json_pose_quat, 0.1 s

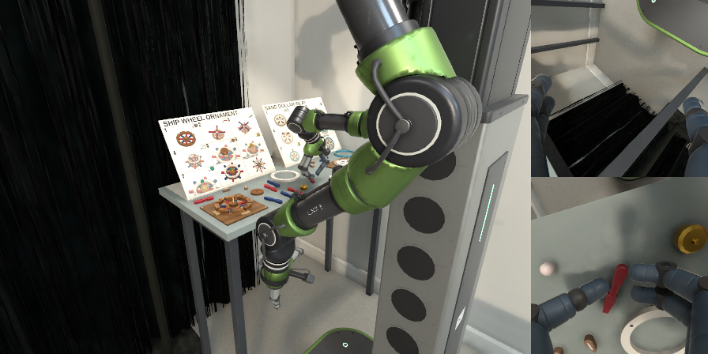R 403 -245 828, 0 0 -100, 17 98 0, 18, tips 0 -18 130, 12 17 131, -12 17 131. L 177 138 709, 34 -60 -72, -17 71 -68, 126, tips 0 75 145, 12 -74 147, -12 -74 147. Base. Camera -269 586 1225, 71 -62 -35, -67 -74 -4
{"right": {"position": [0.403, -0.245, 0.828], "rotation": [0.002, 0.088, 0.996, 0.001], "gripper": 0.018, "thumb": [0.000, -0.018, 0.130], "index": [0.012, 0.017, 0.131], "middle": [-0.012, 0.017, 0.131]}, "left": {"position": [0.177, 0.138, 0.709], "rotation": [0.131, -0.145, 0.916, -0.350], "gripper": 0.126, "thumb": [0.000, 0.075, 0.145], "index": [0.012, -0.074, 0.147], "middle": [-0.012, -0.074, 0.147]}, "base": [0.000, 0.000, 0.000]}

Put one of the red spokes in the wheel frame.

{"right": {"position": [0.403, -0.245, 0.823], "rotation": [0.002, 0.084, 0.996, 0.001], "thumb": [0.000, -0.019, 0.130]}}
